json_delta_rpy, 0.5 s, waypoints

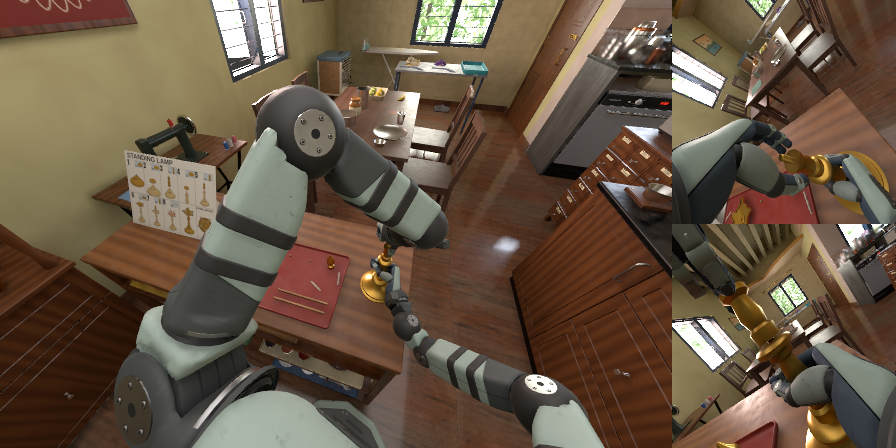R 524 162 957, 17 99 -2, 99 -17 2, 0, tips 13 39 102, 18 42 105, 4 36 103, -10 38 102. L 519 130 1068, 0 1 -100, -82 -58 -1, 38, tips 12 -14 105, 20 -64 105, 5 -65 105, -9 -34 55. Base. Head 33 46. Camera 123 44 1549, 58 37 -72, 54 -84 0

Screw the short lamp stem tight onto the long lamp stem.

{"right": {"position": {"x": -0.2, "y": -1.7, "z": -2.0}, "rotation": {"roll": -0.1, "pitch": 0.0, "yaw": -0.1}, "thumb": {"thumb_x": 5.9, "thumb_y": 10.9, "thumb_z": -4.9}, "index": {"index_x": -2.3, "index_y": -17.1, "index_z": -8.8}, "middle": {"middle_x": 0.1, "middle_y": -1.3, "middle_z": -0.8}, "ring": {"ring_x": 0.0, "ring_y": -0.1, "ring_z": 0.0}}, "left": {"position": {"x": 0.3, "y": -2.6, "z": 0.0}, "rotation": {"roll": 0.0, "pitch": -0.1, "yaw": 31.8}, "grip": 0.48, "thumb": {"thumb_x": 0.1, "thumb_y": -0.1, "thumb_z": 0.0}, "index": {"index_x": 0.0, "index_y": 0.2, "index_z": 0.0}, "middle": {"middle_x": 0.0, "middle_y": -0.6, "middle_z": -0.7}, "ring": {"ring_x": 0.0, "ring_y": -0.2, "ring_z": -0.8}}, "base": {"forward": -0.1, "left": 0.1, "turn_left": 0.0}}
